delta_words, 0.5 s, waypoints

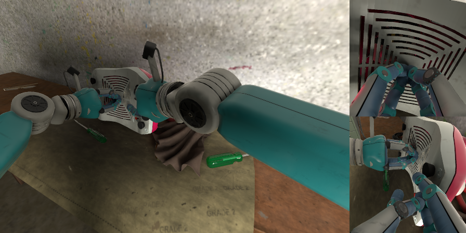R -89 172 355, -63 34 70, 69 66 30, 0, tips 0 20 112, 18 0 130, 0 24 130, -18 0 130. L -180 228 480, 54 22 81, 44 -89 -5, 0, tips 0 4 123, 6 0 123, 0 -4 123, -6 0 123. Head 26 31. Camera 327, 0 52 85, 100 0 0

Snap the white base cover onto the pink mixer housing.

R down 1 away 2 tipaway 0t500502498i500500500m500497500r500500500 L right 8 down 1 away 16 tipaway 0t500468469i461500456m500540454r542500453
